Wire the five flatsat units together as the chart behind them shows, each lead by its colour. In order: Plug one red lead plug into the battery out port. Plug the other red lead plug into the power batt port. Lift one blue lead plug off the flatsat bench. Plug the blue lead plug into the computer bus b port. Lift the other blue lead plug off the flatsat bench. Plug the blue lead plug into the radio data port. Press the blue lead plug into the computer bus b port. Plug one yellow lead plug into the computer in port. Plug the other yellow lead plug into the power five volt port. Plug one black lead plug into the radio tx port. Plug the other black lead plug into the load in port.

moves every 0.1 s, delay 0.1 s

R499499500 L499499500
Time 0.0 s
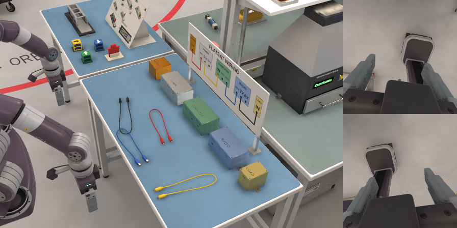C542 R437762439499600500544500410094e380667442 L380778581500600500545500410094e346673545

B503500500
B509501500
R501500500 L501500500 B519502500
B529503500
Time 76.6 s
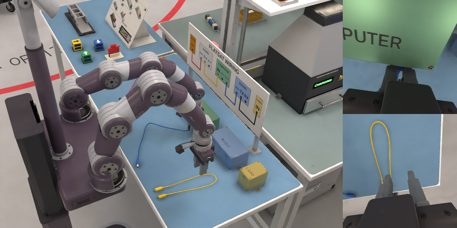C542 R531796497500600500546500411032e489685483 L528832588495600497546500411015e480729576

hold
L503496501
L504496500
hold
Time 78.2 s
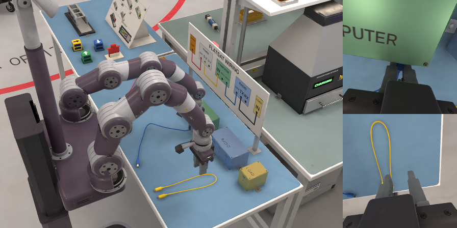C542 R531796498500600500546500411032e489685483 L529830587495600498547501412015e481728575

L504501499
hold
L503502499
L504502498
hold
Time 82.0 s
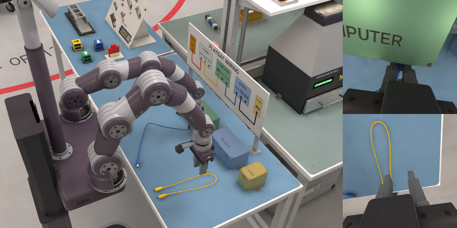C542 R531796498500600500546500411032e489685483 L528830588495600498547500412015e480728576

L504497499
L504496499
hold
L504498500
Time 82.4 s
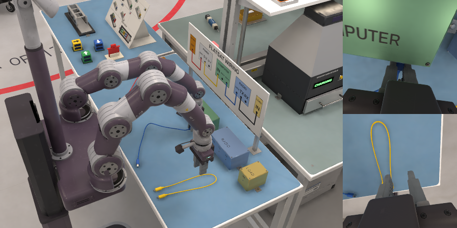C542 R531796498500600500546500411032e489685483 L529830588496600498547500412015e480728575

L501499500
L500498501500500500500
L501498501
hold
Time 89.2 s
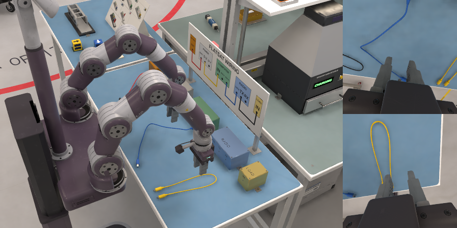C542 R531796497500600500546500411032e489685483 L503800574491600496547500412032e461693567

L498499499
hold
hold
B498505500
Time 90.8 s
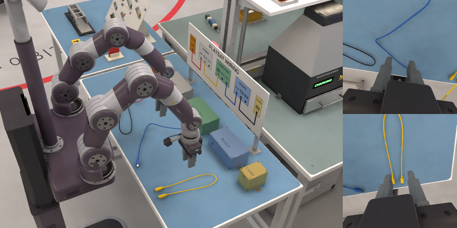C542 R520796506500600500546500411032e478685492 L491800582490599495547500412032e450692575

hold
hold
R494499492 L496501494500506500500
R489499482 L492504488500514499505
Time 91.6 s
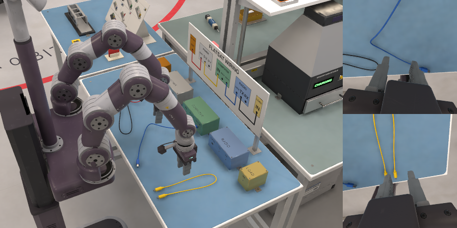C542 R514796495500600501546500411032e475682486 L487803573491600500513501401042e449691569

R493500488 L482515462499544497500
L481516462499544498504
L481515462498544498500
L481515461498544498504
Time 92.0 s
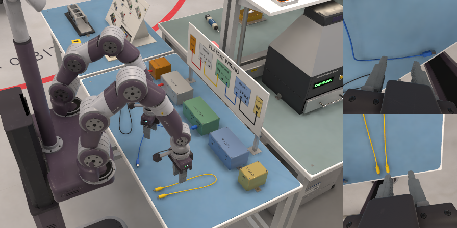C542 R511797488500600500547500412032e473681483 L479810557496600504450501413050e448692559

L482515461498543499500
L481516462497542499500
L484519467497538499500
L487522475498532500500
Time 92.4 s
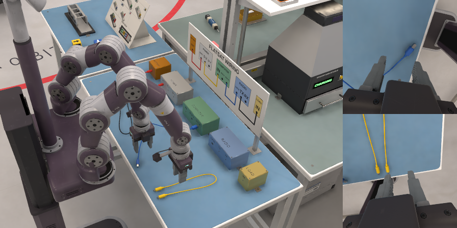C542 R511797488500600500547500412032e473681483 L471817541500600503408501461054e448695547

L492520485498521500500
L496515494498511500503
L498508499
hold
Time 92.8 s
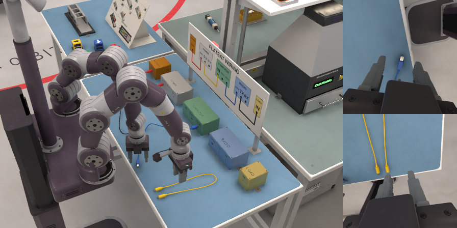C542 R511797488500600500547500412032e473681483 L468825533500600500400500494057e451701541

L499499500500500499500
hold
hold
hold
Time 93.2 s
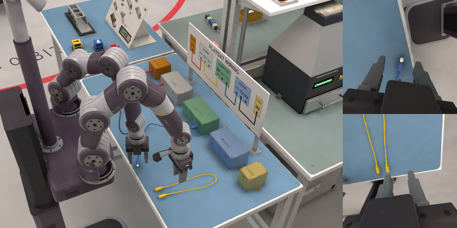C542 R511797488500600500547500412032e473681483 L468826533500600500400500495057e451701541

L498508500500500500475
L496516499
L495520498
L496521498
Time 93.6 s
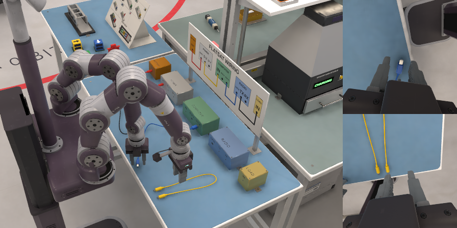C542 R511797488500600500547500412032e473681483 L467830533500600500400500495031e453704540

L497519500
L498514501
L498507501
L499502500
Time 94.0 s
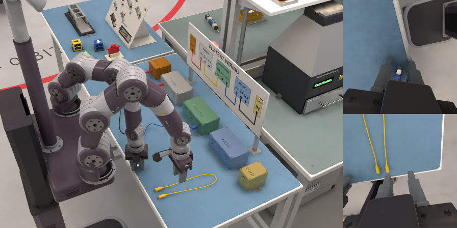C542 R511797488500600500547500412032e473681483 L466838533500600500400500495032e456711538

L499500500
hold
hold
L499500500500499500468
hold
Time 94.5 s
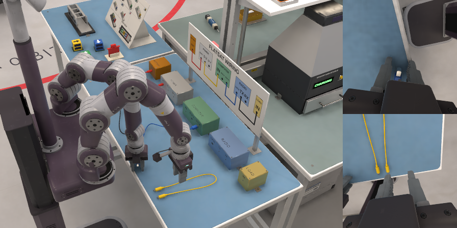C542 R511797488500600500547500412032e473681483 L466838532500600500400500495032e456712537

hold
hold
hold
hold
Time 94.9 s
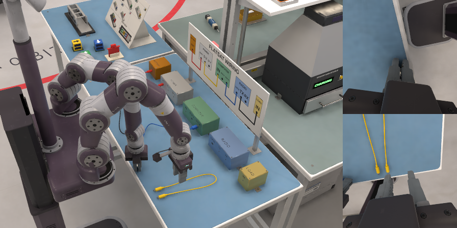C542 R511797488500600500547500412032e473681483 L466838532500600500400500494007e456712537

L499494501
L500487501500499500500
L500475503500493500500
L502466508500484500500
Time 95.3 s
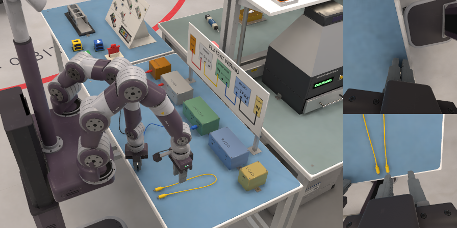C542 R511797488500600500547500412032e473681483 L467835533500600500400500492007e455710538

L509464520500474500500
L517467534500466501500
L525475547500461501500
R499499502501500500500 L530483555500459500500
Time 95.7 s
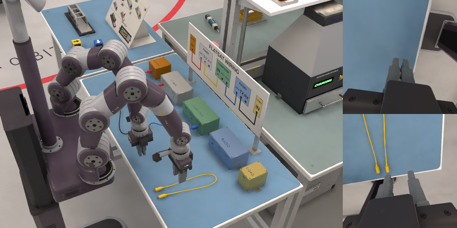C542 R511797488500600500547500412032e473681483 L472821543500600500412500453007e450698547

R499499510504500502500 L532487560501458500500
R497500521508500504503 L532488560501458500500
R495501538515500508500 L531488556500459500500
R494500553522500512504 L530489547497460501500
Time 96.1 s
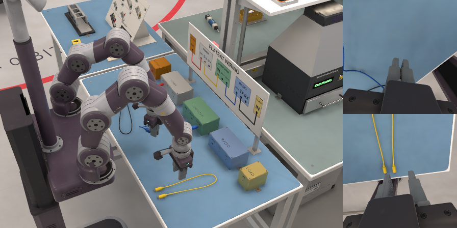C542 R511797494496600508546509412035e474682484 L486815566500600499454499411007e453696564

R494499563526499513500 L528491524489463502500
R494498566528500513500 L525494498480467502500
R494498564528500513500 L522496474472471499500
R494499559526500512503 L522495460467474495500
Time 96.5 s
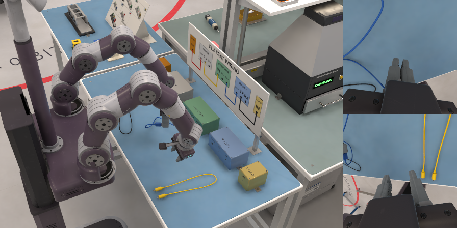C542 R508797521477588542541548422037e482688487 L498812573501598479506479402007e456700576

R492504549520500509500 L523494456467475491500
R491509537513500506500 L523494460469476489500
R492509523507500503500 L518494471476482489500
R495507512 L512495483484488491500
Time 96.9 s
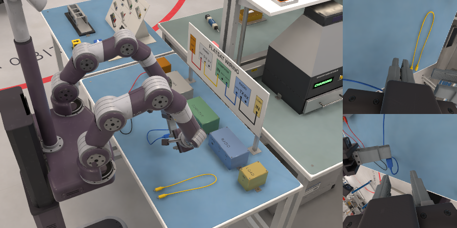C542 R505800539466572561534570436040e491698493 L508811555524579443532438428007e457706580

R496504505 L505497492492494495500
R498501501
hold
hold
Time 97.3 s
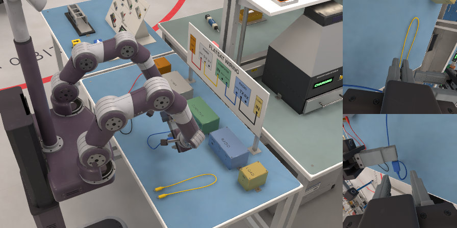C542 R505801541466571562533571437040e492700495 L510810552533571438533429437007e457709580

R496503507500501500496
R493508514501501499500
R492511517501500499500
R492513517
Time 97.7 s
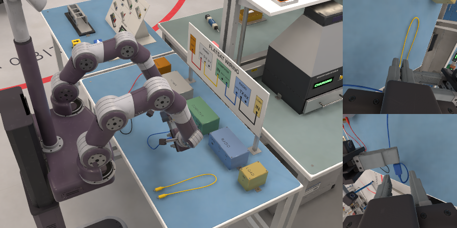C542 R503804545467571563533571438036e492701497 L510810552533571438533429437007e457709580

R492512514
R493510510
R496505505
R498501502
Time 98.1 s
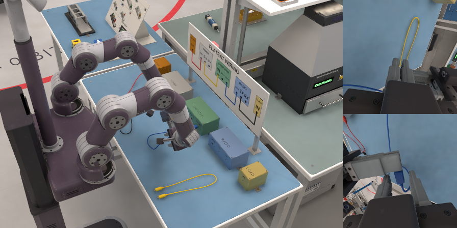C542 R500809551467571563533571438036e492705502 L510810552533571438533429437007e457709580

L499499499
R499500500
R499500500500500500464
hold
hold
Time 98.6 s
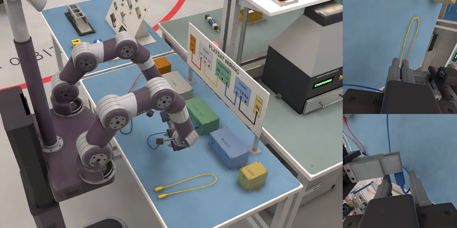C542 R500809551467571563533571438025e492706502 L510810552533571438533429437007e457709580

hold
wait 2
L499499500500499500525
hold
L499499500500500500500
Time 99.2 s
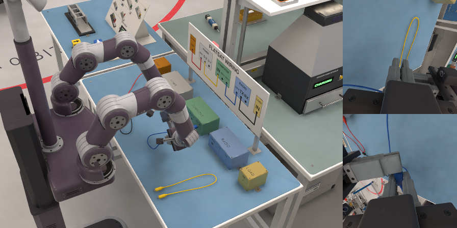C542 R500809551467571563533571438015e492706502 L510810552534571438533429437015e457708580

hold
L497497502
L494491507
R502500503497500498500 L488484517501500501500
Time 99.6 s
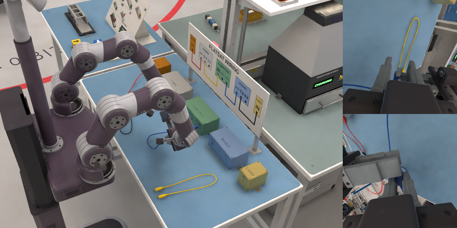C542 R500809551467571563533571438015e492706502 L510810552534571438533429438032e457708581

R508503508493500496500 L481478529504500502500
R518508516485500492500 L473480540509500505500
R529513524476500488500 L467486548515500508500
R538515531470500484500 L463492553519500511500
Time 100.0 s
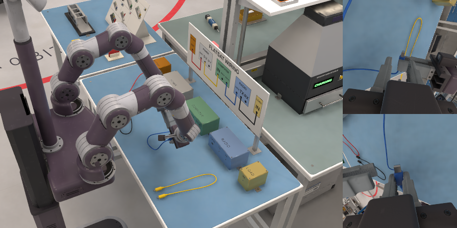C542 R504811554471579554537561431015e491705507 L502802564532576443536434433032e449699585

R542515535468500482500 L461495555520500512500
R542515532471501483500 L461496555521500512500
R538517524477501486500 L460495555522500513500
R530516513486501490500 L461494554522500513500
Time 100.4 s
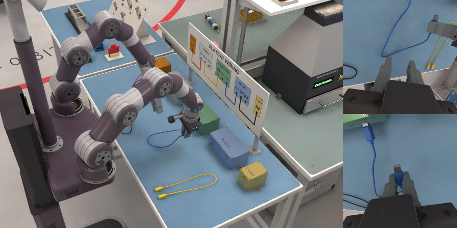C542 R522818568490599513547516413015e490713526 L487799587519592466544461419032e440690588

R519513503494501494500 L463493552521500512500
R509508498 L469494543518500510500
L477495530513500508500
L486497518508500505500
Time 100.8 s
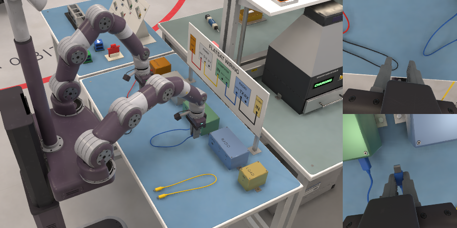C542 R531824571500600500547500412015e492724532 L472797608505600493547491412032e433685589

R500499499
L498499501502500501500
hold
hold
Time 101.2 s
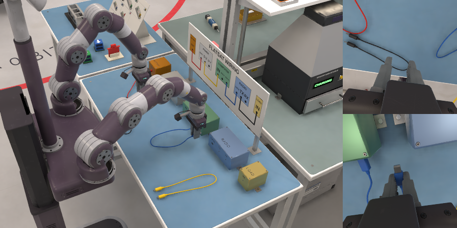C542 R531824571500600500547500412015e492725532 L468797613500600499548499412032e432684589

hold
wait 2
L500499498
hold
hold
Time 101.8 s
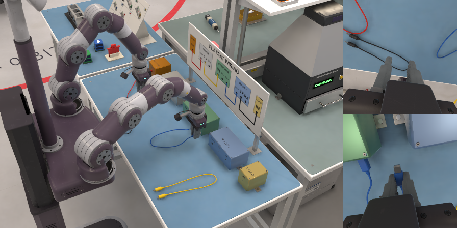C542 R531824571500600500547500412015e492725532 L469797613500600500548500412032e432684589

R499499499
hold
R502501495
R505503489
R509507482
R513509477
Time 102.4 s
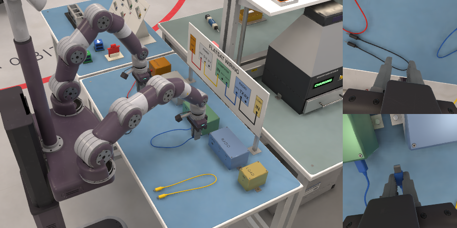C542 R532825569500600500547500412015e493725531 L469796613500600500548500412032e432684589

R514509475
R514508477499500499500
R513506486
R512503494
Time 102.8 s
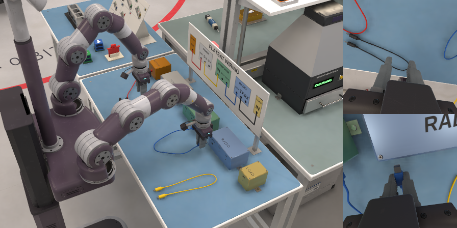C542 R538829560500600500547500412015e497726526 L469796613500600500548500412032e432684589

R509500499
R506499501
hold
R500499500
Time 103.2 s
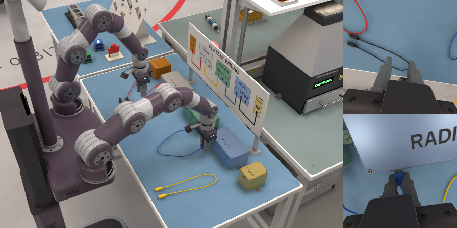C542 R542830559500600500547500412015e499730525 L469796613500600500548500412032e432684589

hold
hold
R500499500
R502499501501500500500
R504499502
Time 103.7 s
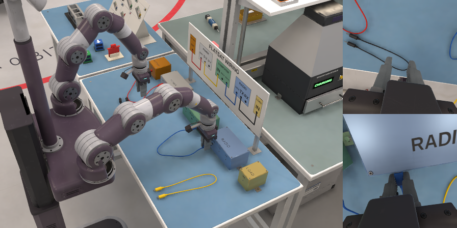C542 R543830559500600500547500412015e499730526 L469796613500600500548500412032e432684589

R504499502
R504499502
R504499501
R505499502
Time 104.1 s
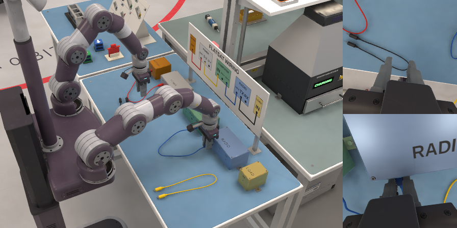C542 R545830560500600500547500412015e500732526 L469796613500600500548500412032e432684589

R506499503
R507500503
R507500503
R509500504
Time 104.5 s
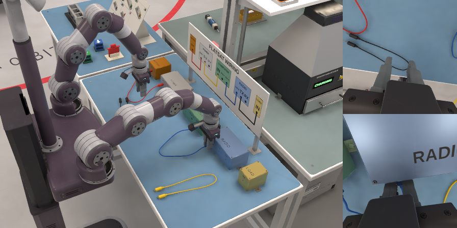C542 R546830561499600500547500412015e500735526 L468796613500600500548500412032e432684589

R510500504
R509500504
R511500505
R512500505501500498500
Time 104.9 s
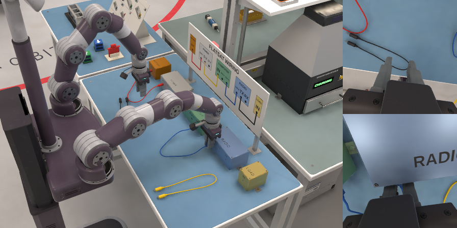C542 R547830561498600499547500412015e501738526 L468796613500600500548500412032e433684589

R502501500500500500500
hold
hold
hold
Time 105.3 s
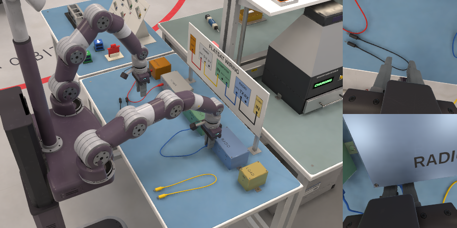C542 R547830561497600499547500412015e501738526 L469796613500600500548500412032e433684589

hold
hold
hold
R501501500
R500501499
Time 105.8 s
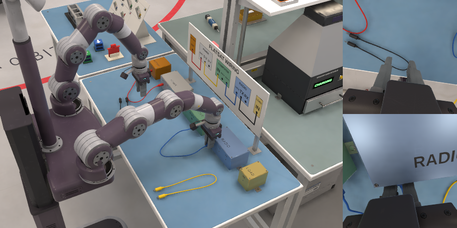C542 R547830561497600499547500412015e501738526 L468796613500600500548500412032e433684589

R498501499
R497501498
R496501497
hold
